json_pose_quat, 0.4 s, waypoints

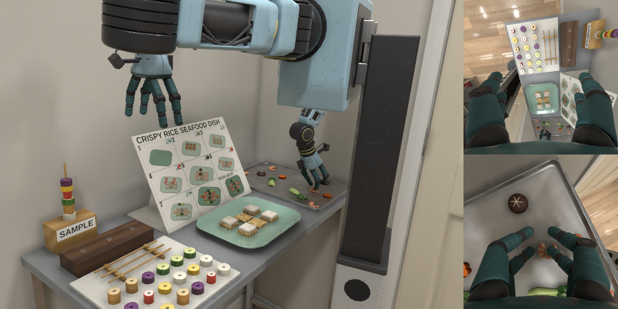R 109 -474 38, -28 -32 -91, -76 65 0, 20, tips 19 -18 131, 19 18 131, -19 18 131, -19 -18 131. L 341 239 391, 0 0 -100, 93 -36 0, 112, tips 19 66 131, 19 -66 131, -19 -66 131, -19 66 131. Base. Camera -134 899 560, 38 -87 -30, -91 -41 4
{"right": {"position": [0.109, -0.474, 0.038], "rotation": [0.197, 0.408, -0.887, 0.091], "gripper": 0.020, "thumb": [0.019, -0.018, 0.131], "index": [0.019, 0.018, 0.131], "middle": [-0.019, 0.018, 0.131], "ring": [-0.019, -0.018, 0.131]}, "left": {"position": [0.341, 0.239, 0.391], "rotation": [0.001, -0.825, -0.565, -0.001], "gripper": 0.112, "thumb": [0.019, 0.066, 0.131], "index": [0.019, -0.066, 0.131], "middle": [-0.019, -0.066, 0.131], "ring": [-0.019, 0.066, 0.131]}, "base": [0.000, 0.000, 0.000]}

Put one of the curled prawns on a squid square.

{"right": {"position": [0.110, -0.474, 0.024], "rotation": [0.197, 0.406, -0.888, 0.091], "gripper": 0.011, "thumb": [0.019, -0.013, 0.130], "index": [0.019, 0.012, 0.130], "middle": [-0.019, 0.013, 0.130], "ring": [-0.019, -0.013, 0.130]}, "left": {"position": [0.341, 0.240, 0.391]}}
